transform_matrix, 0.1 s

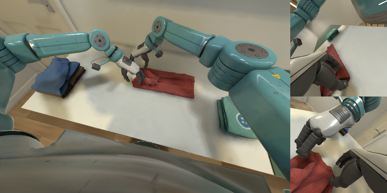R 575 127 48, 0 -3 -100, 0 100 -3, 42, tips 15 18 124, 21 75 126, 4 76 125. L 467 137 48, 0 -3 -100, 0 100 -3, 42, tips 15 -19 124, 21 -75 126, 4 -76 125. Base. Head 12 62. Camera 178 13 453, 46 10 -88, 21 -98 0
right matrix: -1.000 -0.004 0.001 0.575 -0.004 0.999 -0.034 0.127 0.000 -0.034 -0.999 0.048; gripper: 0.042; thumb: 0.015 0.018 0.124; index: 0.021 0.075 0.126; middle: 0.004 0.076 0.125
left matrix: -1.000 0.000 -0.001 0.467 0.000 1.000 -0.030 0.137 0.001 -0.030 -1.000 0.048; gripper: 0.042; thumb: 0.015 -0.019 0.124; index: 0.021 -0.075 0.126; middle: 0.004 -0.076 0.125
base: 0.000 0.000 0.000
head: 0.210 1.082

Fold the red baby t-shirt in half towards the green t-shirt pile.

right matrix: -1.000 -0.004 0.001 0.575 -0.004 0.999 -0.034 0.127 -0.001 -0.034 -0.999 0.045; gripper: 0.043; thumb: 0.015 0.018 0.125; index: 0.021 0.076 0.126
left matrix: -1.000 0.000 -0.001 0.467 0.000 1.000 -0.030 0.137 0.001 -0.030 -1.000 0.045; thumb: 0.015 -0.019 0.125; index: 0.021 -0.076 0.126; middle: 0.004 -0.075 0.125
